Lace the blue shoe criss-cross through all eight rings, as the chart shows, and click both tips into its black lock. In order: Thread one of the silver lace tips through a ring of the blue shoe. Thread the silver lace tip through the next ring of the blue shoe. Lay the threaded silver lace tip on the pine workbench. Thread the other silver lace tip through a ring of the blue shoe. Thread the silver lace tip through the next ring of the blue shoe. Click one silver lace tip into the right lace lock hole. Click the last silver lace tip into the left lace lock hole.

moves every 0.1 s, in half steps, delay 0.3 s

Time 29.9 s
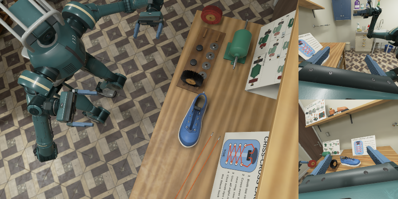C570 R428708313599508493493502400110e353767282 L471743411474506404407527526110e441789500

hold
R500496500 L500496500
R500486500e500486500 L500486500e500486500
R500474500e500474500 L500474500e499472501
R500462500e500462500 L500462500e500462500
R500454500e503454500 L500454500e501456499
R500448500e506448500 L500448500e504452499
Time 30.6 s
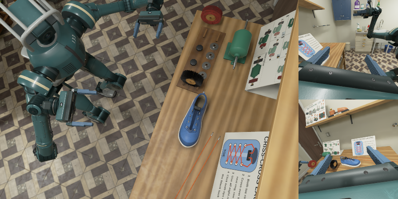C570 R428704313599508493493502400110e354764282 L471740411474506404407527526110e441786500

R500452500e503454500 L500452500e503456500
R500462500e500462500 L500462500e500462500
R500464500e500464500 L500464500e500464500
R500464500e500464500 L500464500e500464500
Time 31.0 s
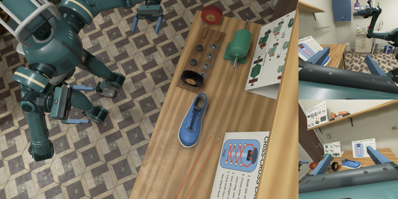C570 R428694313599508493493502400110e354753282 L470729411474507404407527526110e441776500

R500464500e497464500 L500464500e500464500
R500464500e500464500 L500464500e500464500
R500466500e500466500 L500466500e500464500
R500464500e500466500 L500464500e500464500
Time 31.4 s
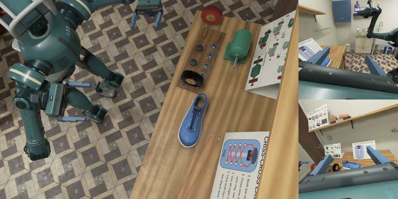C570 R428686313599508493493502400110e354745282 L471721411474507404407527526110e441768500

R500464500e497464500 L500466500e499464499
R500460500e497460500 L500460500e499460499
R500460500e497458500 L500458500e499458501
R500464500e497464500 L500464500e497460503
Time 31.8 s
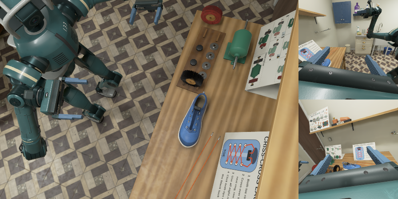C570 R428678313599508493493502400110e354737282 L471714411474507404407527526110e441760500

R500476500e494474500 L500476500e494470503
R500488500 L500488500
hold
hold
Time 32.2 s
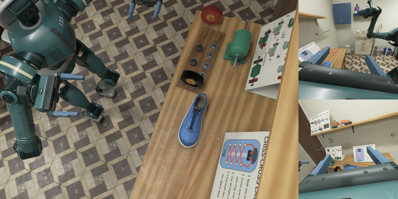C570 R428670313599508493493502400110e353730282 L471706411475506404407527526110e441752500

hold
hold
E501501
E510515
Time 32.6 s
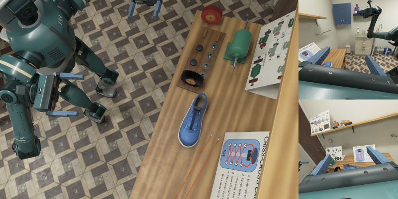C570 R428670313599508493493502400110e353729282 L470706411474507404407527526110e441752500

E529542
E550572
E563589
E560585
E542560
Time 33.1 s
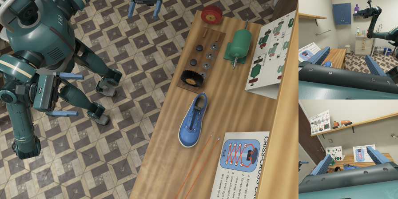C570 R428670313599508493493502400110e353729282 L470706411474506404407527526110e441752500

hold
hold
hold
hold
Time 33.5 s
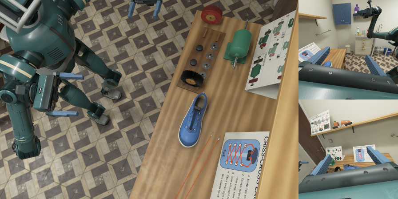C570 R428670313599508493493502400110e353729282 L471706411474506404407527526110e441752500

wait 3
B504500501
B514500502
B526501504
B537501506
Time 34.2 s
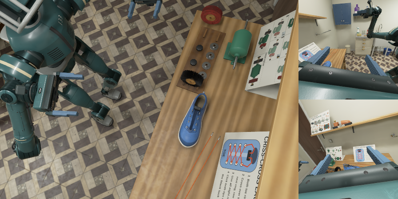C570 R428670313599508493493502400110e354729281 L471706411474506404407527526110e441752500

B547501508
B554501509
B560502510
B564502511
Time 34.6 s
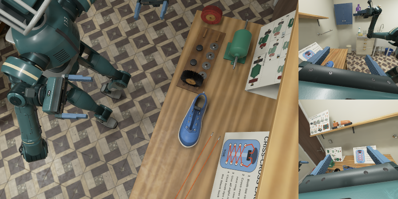C570 R441670309600508494494502400110e370729276 L482706408476506403407527525110e453752496

B565502512
B564502511
B561502510
B557502510
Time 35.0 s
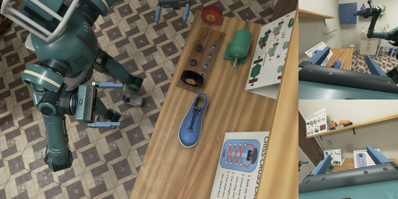C570 R469670302600508498498502400110e400729266 L507706402479507402406527522110e476752489

B550501509
B542501507
B532501505
B521501504
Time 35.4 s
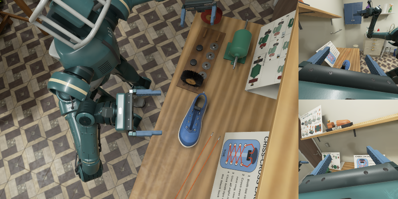C570 R498670296600508501501502400110e428729258 L532706397482507402406527519110e497752483

B509500502
hold
hold
hold
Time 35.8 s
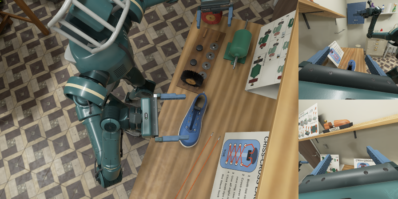C570 R511670293600508502502502400110e439729255 L544706395483507402405527518110e505752481

hold
hold
hold
hold
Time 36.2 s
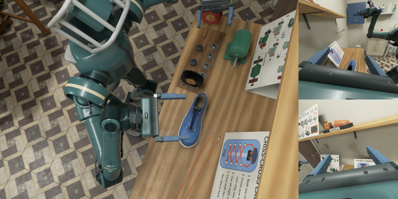C570 R510670293600508502502502400110e439729255 L543706395484506402405527518110e505752481

L502500499
L506500498499498496500
L513500494499494492500
L522500490498488488500
L530498488498484482500
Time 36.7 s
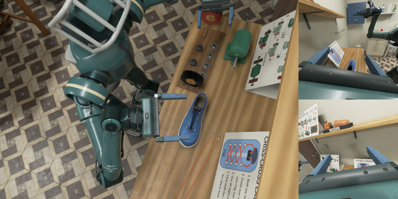C570 R510670293600508502502502400110e439729255 L544706395484506402405527517110e505752480

L538498487498482477500
L544494487496480472500
L552492486496476465500
L557490487497472461500e505498496
